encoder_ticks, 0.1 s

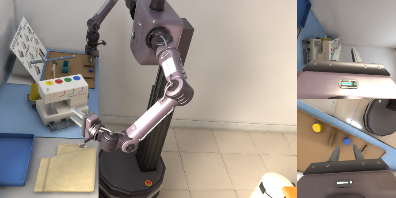R joints 79 86 -133 101 -37 -10 80, 266 -462 77, 0 0 -100, -35 94 0, 43. L joints 67 86 -115 82 55 57 7, 485 393 380, 56 -83 0, 0 -1 100, 32. Torso joints 868. Base. Camera 627 1388 1282, -33 -72 -61, -94 28 18
2948,3032,536,3199,1632,1939,2957,43,2810,3026,734,2984,2669,2696,2129,32,868,0,0,2048

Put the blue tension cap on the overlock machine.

2928,3009,529,3182,1660,1944,2965,43,2810,3026,734,2983,2668,2696,2129,32,868,0,0,2048
